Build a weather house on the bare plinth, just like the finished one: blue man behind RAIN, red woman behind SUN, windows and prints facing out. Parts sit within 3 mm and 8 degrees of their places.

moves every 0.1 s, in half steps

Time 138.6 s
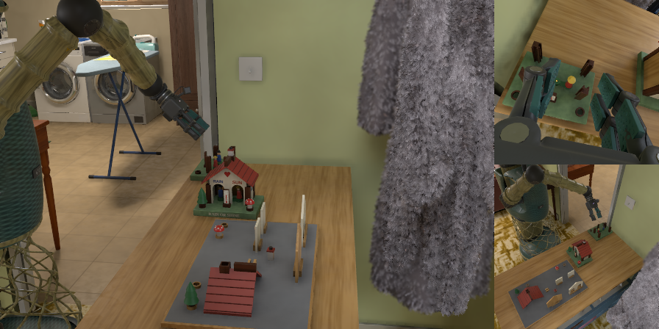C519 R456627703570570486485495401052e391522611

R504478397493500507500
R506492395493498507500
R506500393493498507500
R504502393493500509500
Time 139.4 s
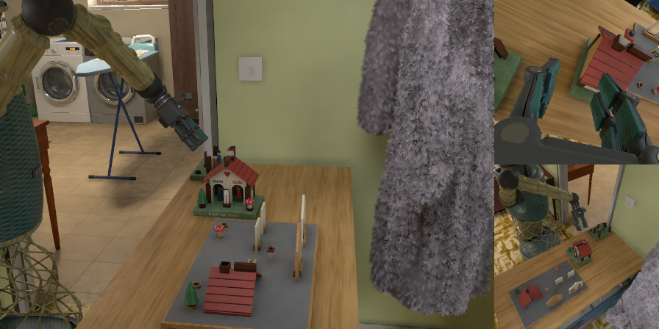C519 R458624656563576482489486402052e386517570

R504500393499498508500
R504500395499498508500
R504500393501498506500
R506498395500498504500
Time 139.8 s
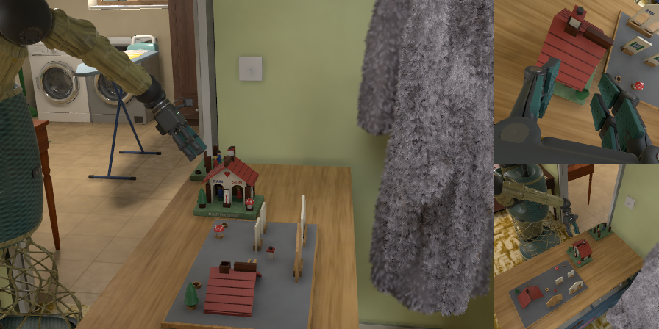C519 R459624633559579483492485401052e379520547

R504500393502496504500
R504500393
R504500393504498502500
R506500395504496502500
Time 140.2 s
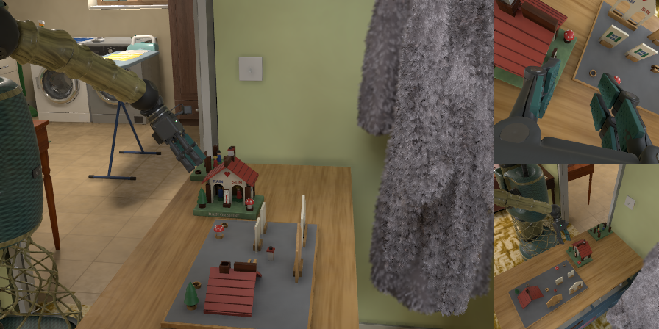C519 R460624609558580487495488401052e369526524

R506500395504496500500
R504500395504496498500
R504498395506496497500
R504500395506498495500
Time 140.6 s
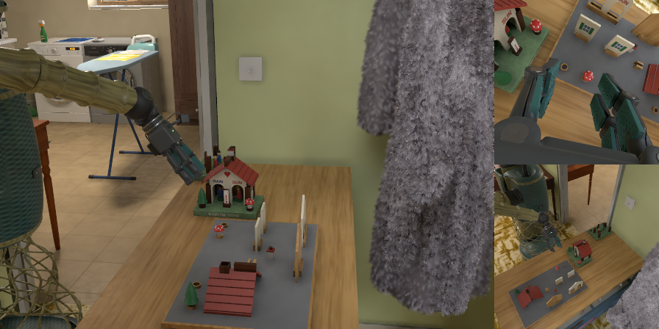C519 R461624586559580493499492400052e355536503

R506500393506498495500
R504500395505498493500
R504498395503498492500
R504500393503498492500
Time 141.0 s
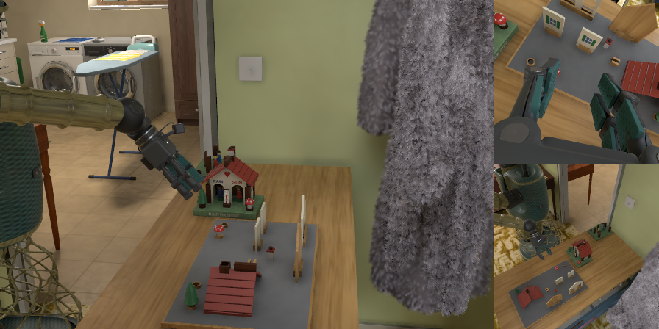C519 R462624563563577497500496400052e340551485

R506500395503498492500
R506498393503498492500
R506498395503500490500
R506498395503500490500
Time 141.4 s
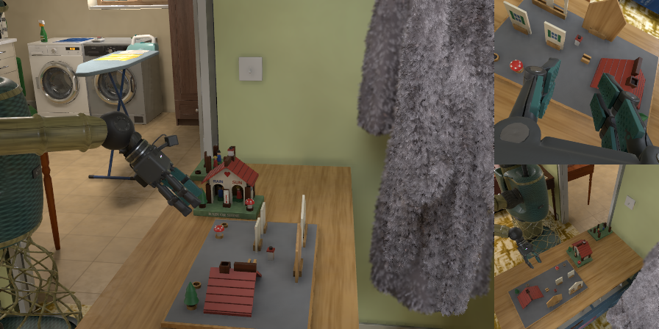C519 R464624539568573501502499400052e325569472

R504500395501500490500e445602460
R504500395501500490500e449624462
R506504395501502488500e454628469
R506508395501502488500e461614480
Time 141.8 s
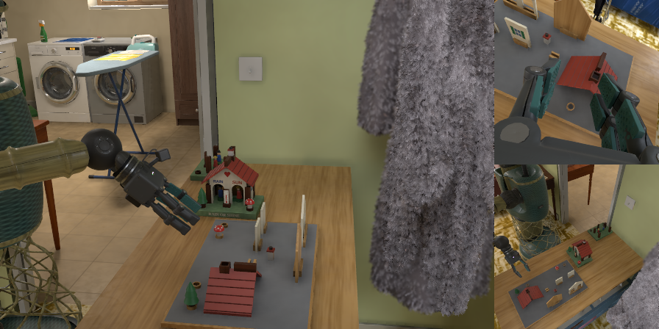C519 R465624516574567502502501400052e314595464

R505520399499502490500e462594486
R502536409499502490500
R503550435499502492500
R502556464497502494500
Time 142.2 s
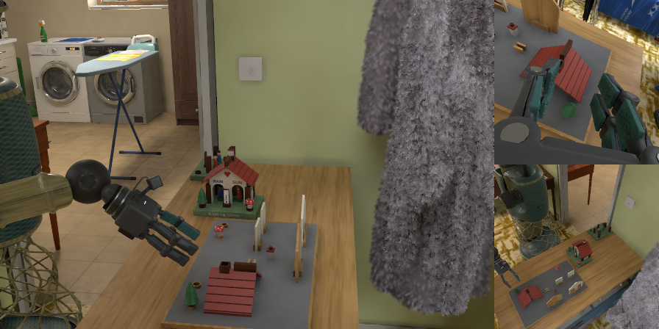C519 R466632497578562502502501400052e306611462

R500552486498502496500
R500538500
R500518504
R501504506
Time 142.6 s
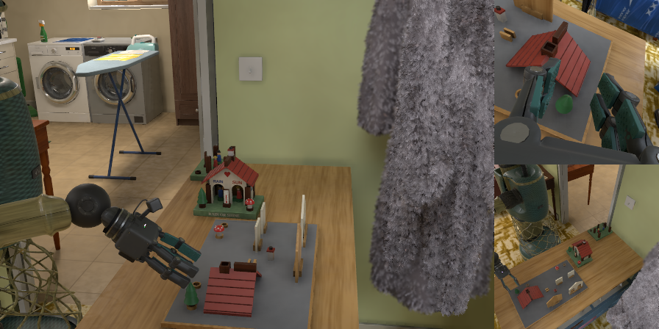C519 R466640494579561501501500400052e305614462

hold
hold
hold
hold
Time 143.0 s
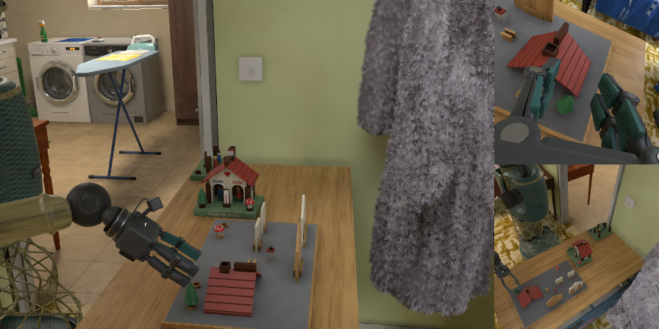C519 R466640495579561501501500400052e305614462

R500524502
R500548502
R500562500
R500564500
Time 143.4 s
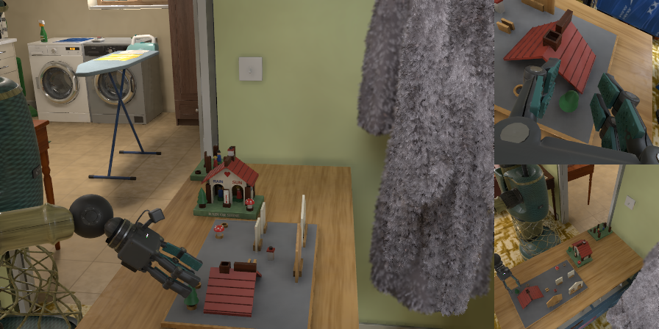C519 R466649495579561501501500400052e305614462

R500552502
R500534502
R498516504
hold
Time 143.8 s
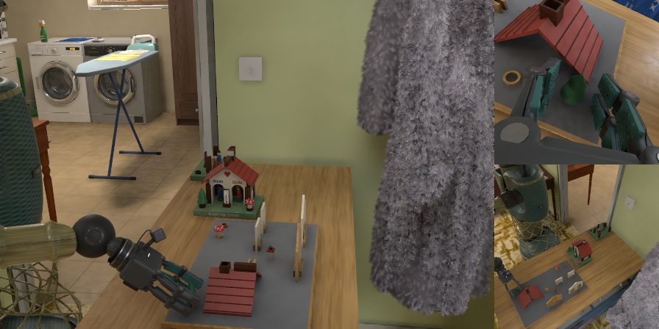C519 R466657495579561501501500400052e305615462

hold
hold
R500498502500498500478
R500500500
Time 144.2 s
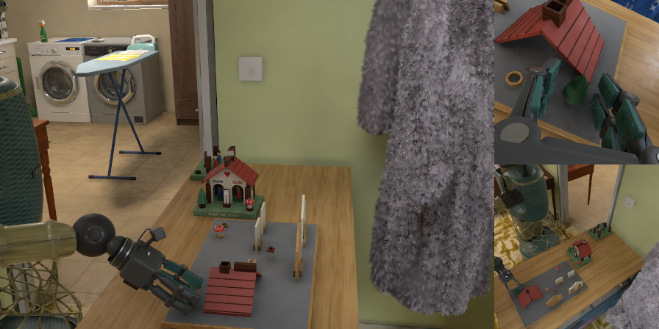C519 R466657495579561501502500400048e305615462

hold
hold
hold
R500500500500500500493
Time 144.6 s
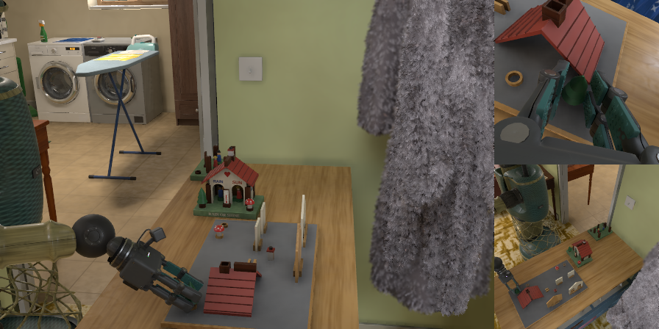C519 R466657495579561502502500400031e305615462

hold
hold
hold
R500492502
R500478502
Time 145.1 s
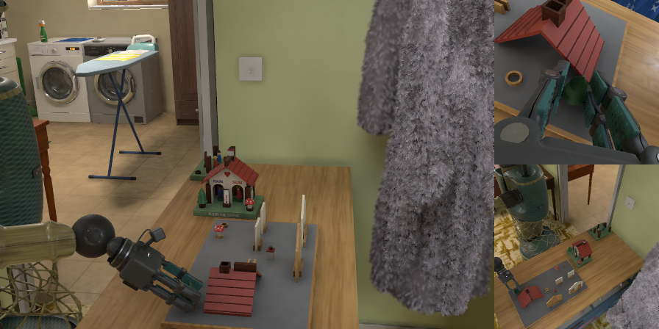C519 R466657495579561502502501400030e305615462

R500464502
R498456502
R498464502
R500480502
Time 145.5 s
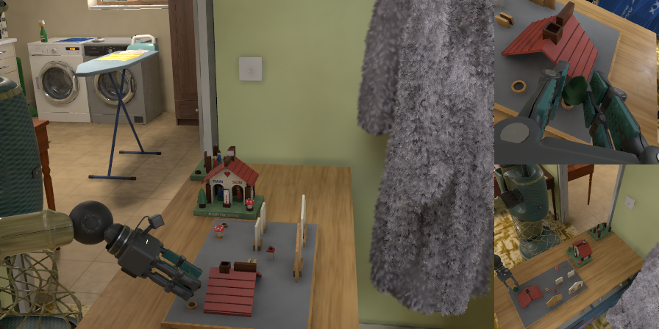C519 R466649495579561502502500400030e304615462

hold
hold
hold
R500476504498502500500
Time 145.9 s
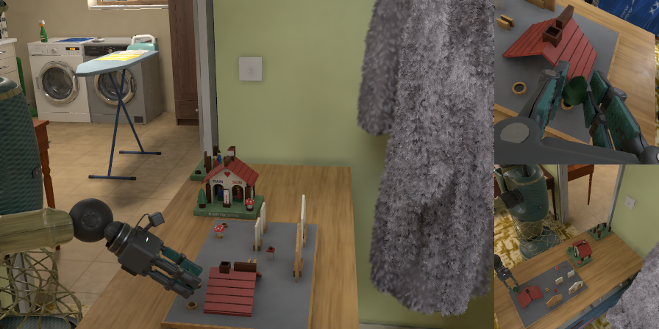C519 R466648495579561502502500400030e304615462

R499450506496504502500
R500424514494504505500
R499412526495504507500
R499408546495506507500
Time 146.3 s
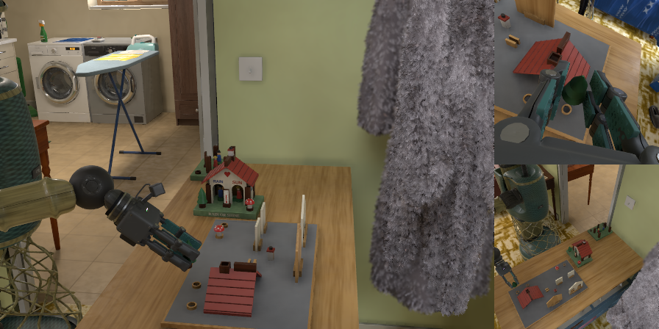C519 R466632498577564497498497400030e307609463

R498418567495506507500
R498440589493506507500
R498464603493506507500e548414517
R498484609493508505500
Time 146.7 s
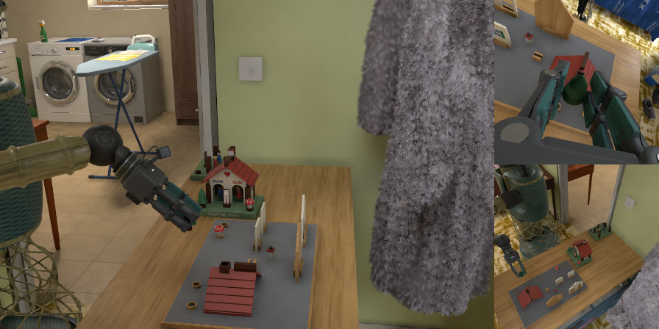C519 R466621517574567489493492401030e317593465

R496494609493508505500
R496502607495506507500
R496502605494506505500
R496502603494506505500
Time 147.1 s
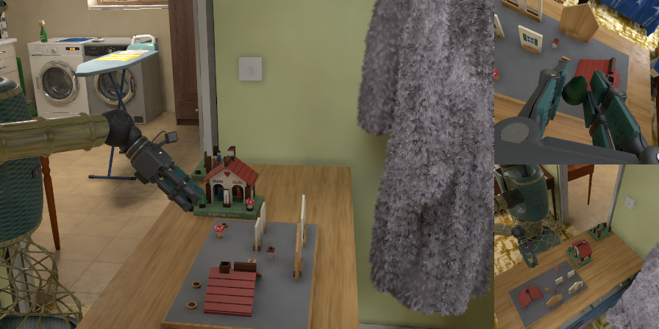C519 R465621541571568482488486402030e330573472

R496498609494506505500
R497496611494508503500
R496498609494508501500e582426569
R498498607494506501500e583434575
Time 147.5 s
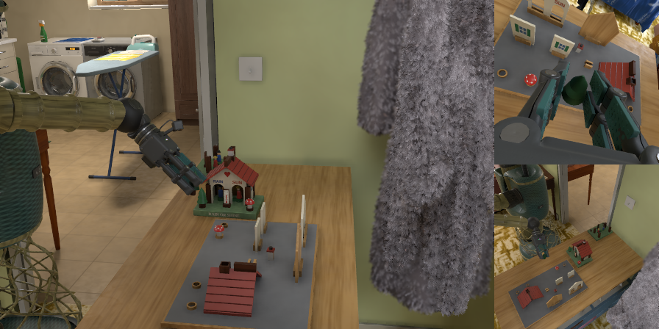C519 R464621564568568474483481403030e348555486

R496500609494506501500
R497498611494506501500
R496498609496504500500
R496500607496504498500
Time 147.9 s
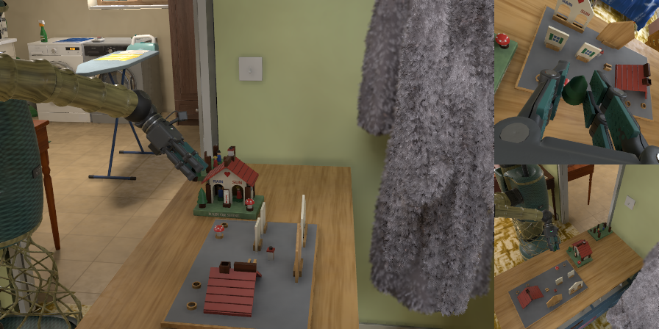C519 R463621588567567469479477405030e365542505

R496500607496504498500
R496498609498504498500
R497498611500504496500
R496500607500504496500e558478602
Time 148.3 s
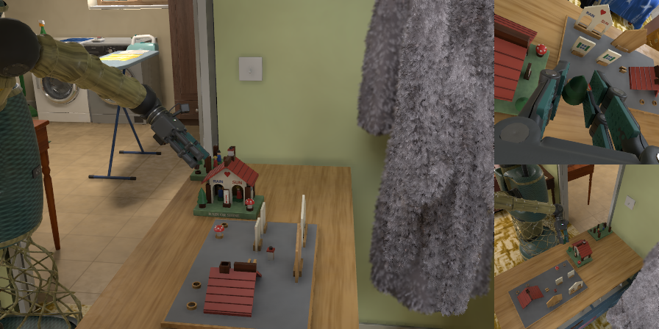C519 R462620611568565465474476406030e380533528

R496500607500504496500e554484603
R496498609500502496500e550486603
R498498609499502494500e544488604
R496500607501502494500
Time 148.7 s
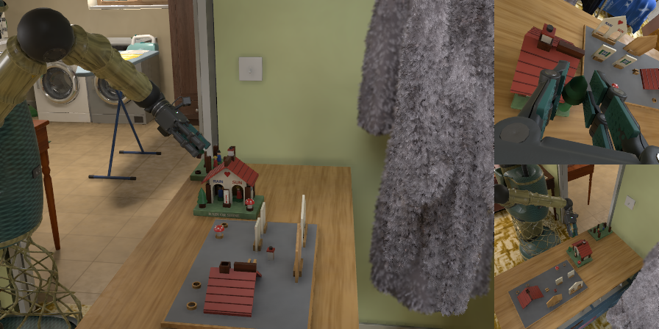C519 R461621635569562463471476407030e391529551

R496500607
R496498607504500496500
R496498609503500494500
R496500609503500494500
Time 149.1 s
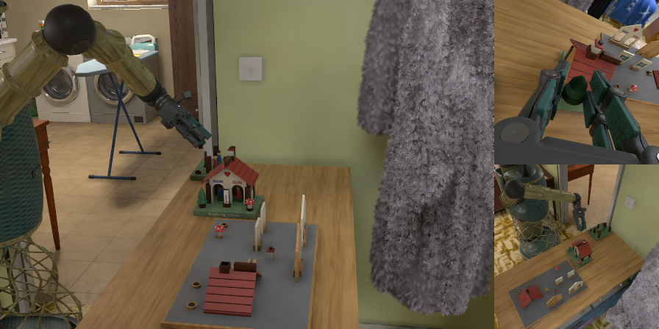C519 R461620659571560463470479407030e397529573

R496500609506500495500
R496498607506500495500
R496498607506500495500
R498500607507500495500
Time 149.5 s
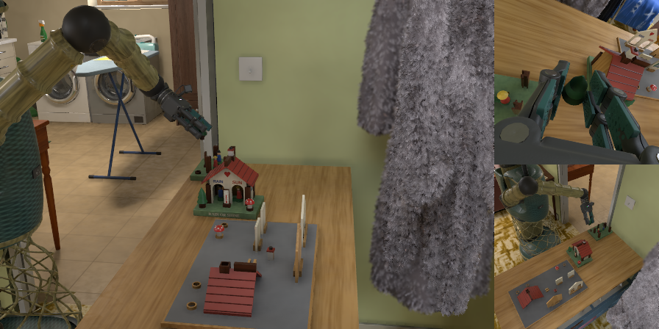C519 R460620682572560465468484407030e401530594

R498500607507500495500
R496500607507500495500
R494500609508498497500
R496504607508498497500
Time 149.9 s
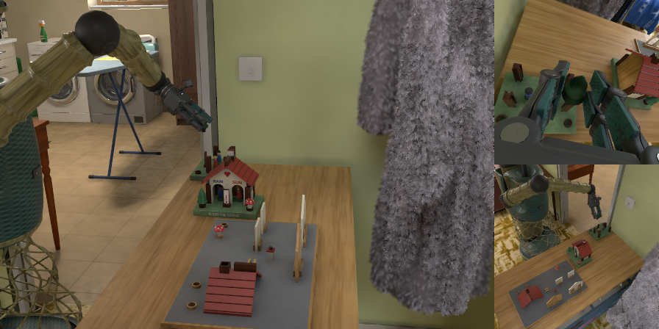C519 R459621706573560468468489406030e402535613

R498512603508500497500
R497534597508500497500
R498558585508498497500
R499580563508498497500
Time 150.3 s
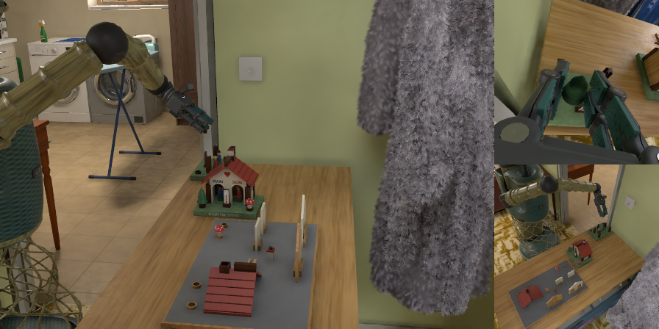C519 R459630726574560471467495406030e403543632

R501590540508500497500
R501586522506500497500
R501576510504498500500
R498560504e528550499
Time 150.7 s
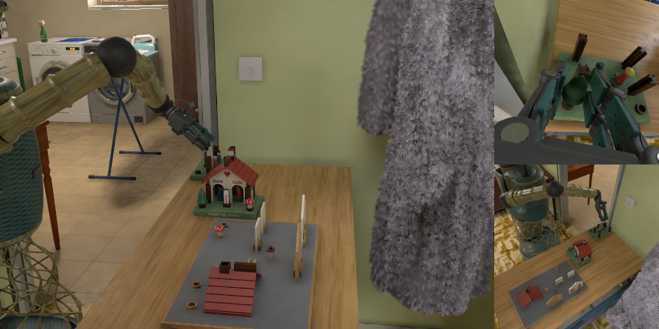C519 R458647731575560473467499405030e406554640

R500542498502500500500e535556488
R502524498e523538489
hold
hold
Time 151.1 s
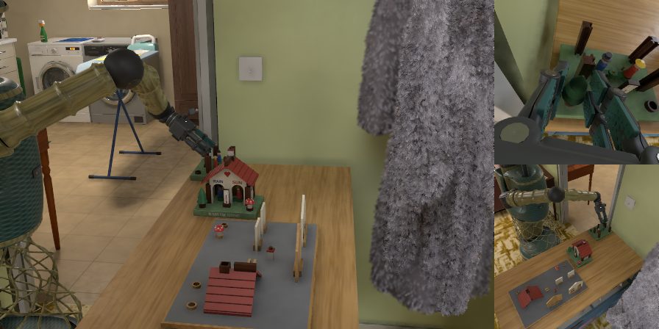C519 R458652731575560474467500406030e411562638

hold
hold
R500504498
R500506498
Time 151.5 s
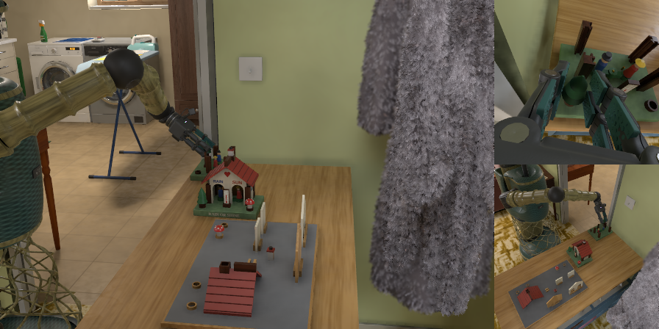C519 R458652730575560474467500406030e411562638

R502508498
R500508500
R500508500
R500506500
